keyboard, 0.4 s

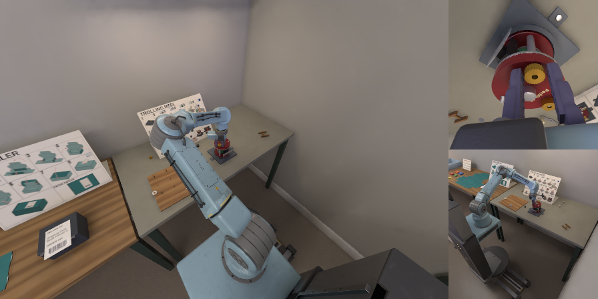R -16 596 652, 0 100 0, -100 0 3, 25. Base. Camera 1512, 0 70 71, 100 0 0

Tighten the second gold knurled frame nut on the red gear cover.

> a5 w10 q48
